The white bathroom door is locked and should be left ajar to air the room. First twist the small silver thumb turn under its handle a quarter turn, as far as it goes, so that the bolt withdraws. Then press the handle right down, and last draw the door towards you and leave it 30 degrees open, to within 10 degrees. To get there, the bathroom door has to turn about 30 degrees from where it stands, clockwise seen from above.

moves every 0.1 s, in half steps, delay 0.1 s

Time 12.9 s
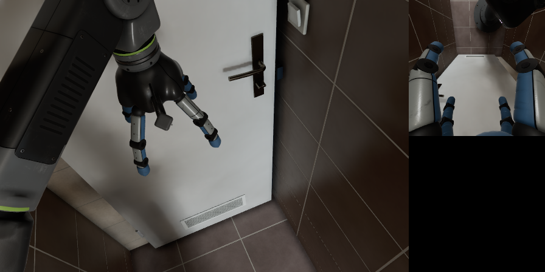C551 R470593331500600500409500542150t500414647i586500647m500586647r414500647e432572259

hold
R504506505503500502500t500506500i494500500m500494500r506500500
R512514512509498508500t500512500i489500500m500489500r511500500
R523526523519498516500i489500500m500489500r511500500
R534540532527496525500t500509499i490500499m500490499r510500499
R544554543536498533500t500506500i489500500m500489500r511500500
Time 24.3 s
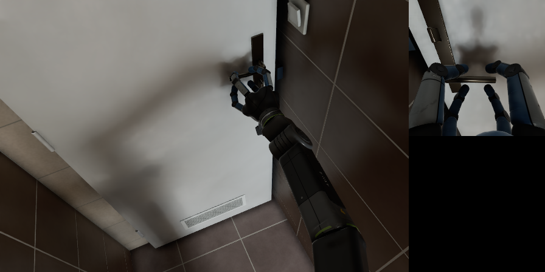C551 R504640408466500594441422478049t500467646i533500646m500532647r466499646e528620260

R486496527499500502500
hold
hold
hold
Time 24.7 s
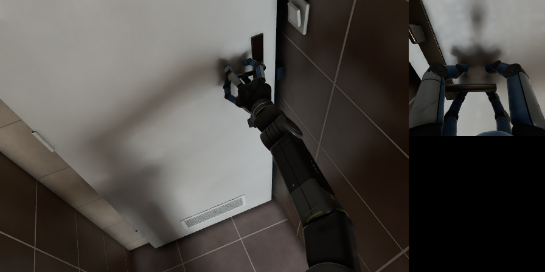C551 R500639414466500594443420479049t500467646i533500646m500532647r466499646e527621265

hold
R500502500501500498500t500505500i495500500m500495500r505501500
R500506500503500495500t500510500i489500500m500489500r510501500
R500516500507500485500t500511500i488500500m500488500r511500500
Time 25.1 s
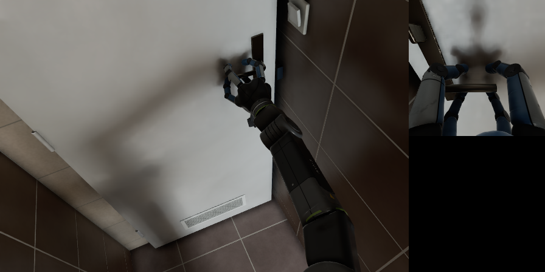C551 R500639414466500594443421479045t500470646i531500647m500531647r468500646e527621265

R500526500508500475500t500510500i490500500m500493500r511500500
R503536502513500463500t500507497i489500495m500489495r511500496
R505542503517500456500t500501500i498500500m500498500r501500500
R511548504517500452500t500502500i497500499m501496499r503500499
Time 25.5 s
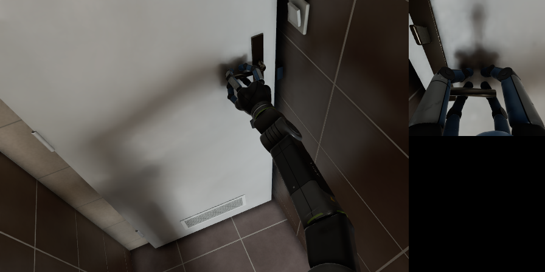C551 R500642414465500594435428476025t500481646i520500646m499521646r480500646e528624266

R516550505518500450500t500510496i486500494m501483493r514500494
R521550508518500450500t500520489i473500483m502470482r527500484
R527548509518500450500t500517490i476500485
R530546509517500452500t500491505i512500507m502507505r490499506e507542509
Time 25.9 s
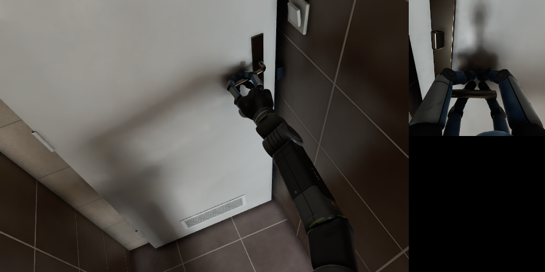C551 R502648415465500594419450470006t500490642i507500640m498512642r490501641e530630267

R530542509516502458500i513499508m502511507r486499508e506538506
R530536509513502466500m502512507r485498508e504532505
R525528505510502476500m505507503r490497505e501520505
R519520500505502484500m505501500r495496502e504516498
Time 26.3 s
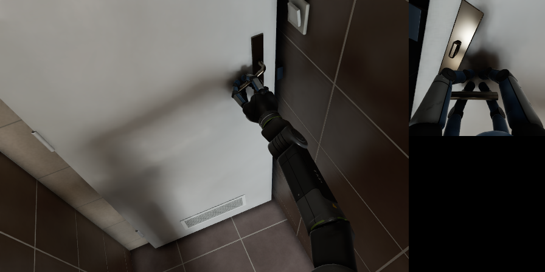C551 R505653416465500594410474466024t500482646i516500646m495523648r479502647e531635268

R515516490m506498499r499496500e506514490
R516512477500506496500i501500500m507495499r503495499e512518472
R518510462500508500500m511493498r505495498e517526452
R522508441498512503500m511491498r507495498
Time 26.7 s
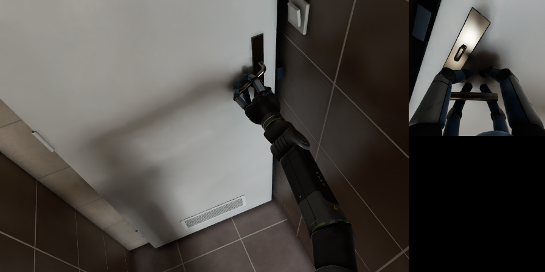C551 R507655415466500594408481467030t500481647i518500647m494527649r473501650e532638265

R523506423493516508500m509490496r509495497
R522502406486520512500m510488495r511495496
R518496396480524518500m510486494r514494495
R511490392475526522500m510485494r515494494e510576387
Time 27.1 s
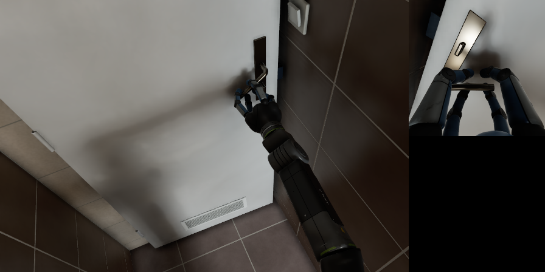C551 R508654406473502596406477474030t500481647i519500647m497527650r471502650e534643255

R504488395471526525500m508485494r515494494e501564401
R501484398469524528500m507486494r512495495e497536412
R498480403468524530500m505489495r509496496
R494478405468522530500r505498498
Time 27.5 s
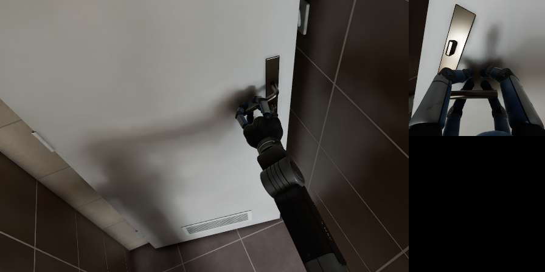C551 R509652390485513598408462491021t500481647i519500647m503518646r484498645e535654239

R493476407470520531500m503494497r502500499
R490474408469518533500m502496499r495503503
R489472409469518533500m502498500r493504503
R487472408468516534500m501500501r492503504
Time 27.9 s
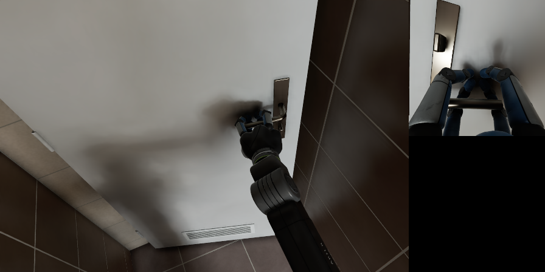C551 R508648375493527596416447509016t500481647i519500647m504513643r489496643e534650228

R486470410469514533500m501501501r491503504e474418431
R486470407469514533500m500502501r493503503e461400421
R485472405469512528500m500502501r493503502e450390416
R486478407470512522500m497504502r497501501e438394416
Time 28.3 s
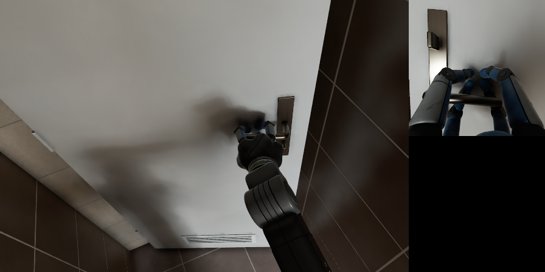C551 R506643359495544590430435528017t500481647i519500647m504514645r481500647e528634214

R485486412475512515500m497504502r501499500e432402422
R485494424479510508500e431418428
R487498436486508503500r502499499e437436439
R489500452492506502500m500500499
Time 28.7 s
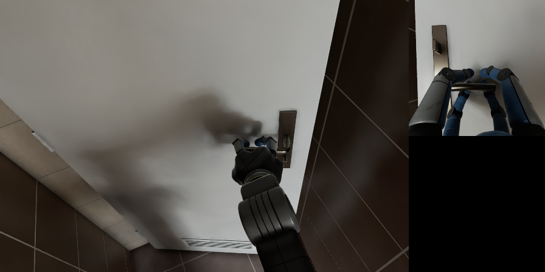C551 R504641347497554584437433540022t500481647i519500647m500519647r480500647e520622204

R492500467496506500500m501499499
R495500481
hold
hold
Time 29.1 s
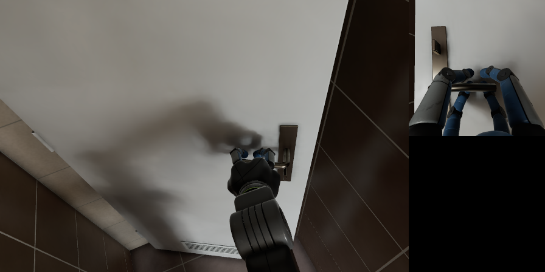C551 R503641340499557582439435545022t500481647i519500647m500519646r481500647e514617198

hold
hold
hold
Rm500501500
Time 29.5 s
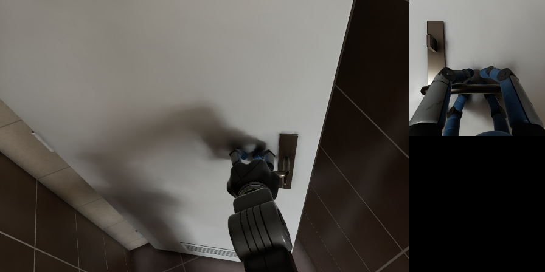C551 R503641340500557582439435545022t500481647i519500647m500519646r482500646e514617198

R500498496t500494500i506500500m500506500r493501501
R500496488t500488500i512500500m500512500r485501500
R500492481t500484500i517500500m500517500r477501500e491508480
R500490477t500482500i519500500m500519500r472500499e482504475
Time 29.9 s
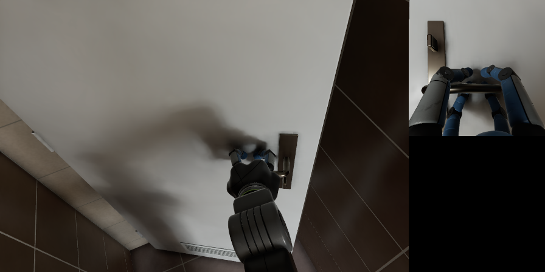C551 R503641339500557582439435545031t500476647i523500647m500523646r477500646e513617197

R500484469t500486500i515500500m500515500r474500498e475500468
R499478462r480500498e471504464
R499468451r499500500e460504455
R500460437r508500502e445502444
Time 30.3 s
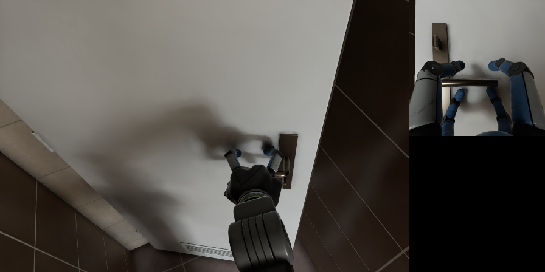C551 R503639335500557582439435545068t500458647i541500647m500541646r448500645e510618193

R502446422e426500432
R501438412r507500501e414500430
R501442424e425502443
R500458442e445502460
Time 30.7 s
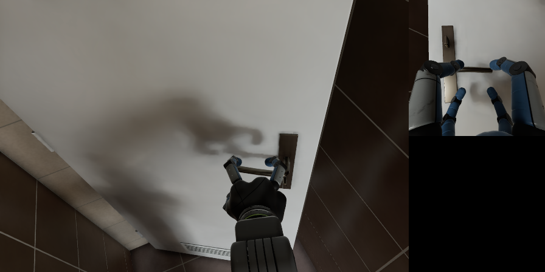C551 R503631323500557582439435545070t500457647i543500647m500543646r455500647e500618183

R501476468e470502480
R500488484e486502492
Re497500498
hold
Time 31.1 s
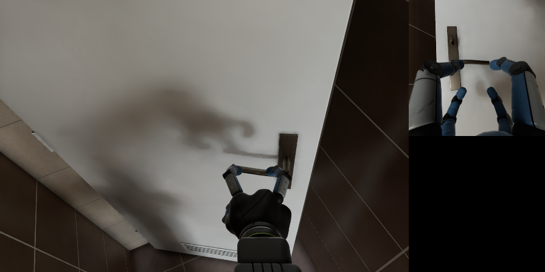C551 R503626316500557582439435545070t500457647i543500647m500543646r457500647e493618178

hold
hold
hold
hold
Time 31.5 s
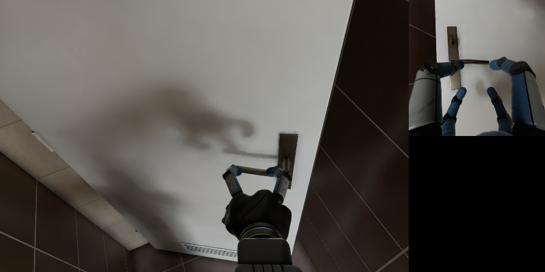C551 R503626316500557582439435545070t500457647i543500647m500543646r457500647e492618178

hold
hold
hold
hold
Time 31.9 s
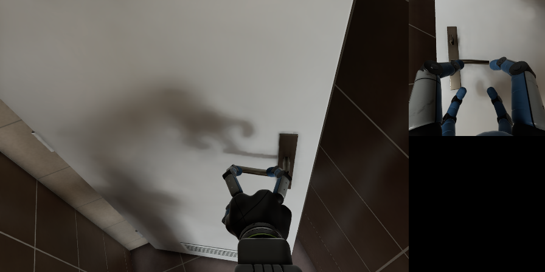C551 R503626316500557582439435545070t500457647i543500647m500543646r457500647e492618178

hold
hold
hold
hold
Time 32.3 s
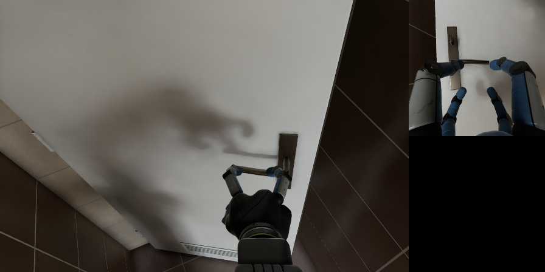C551 R503626316500557582439435545070t500457647i543500647m500543646r457500647e492618178

hold
hold
hold
hold
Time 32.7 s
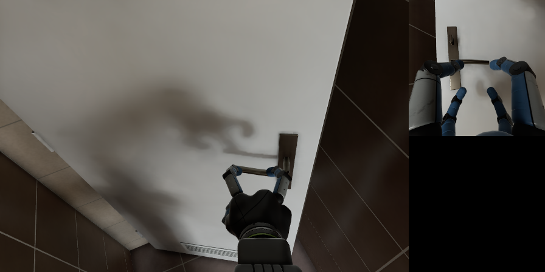C551 R503626316500557582439435545070t500457647i543500647m500543646r457500647e492618178

done
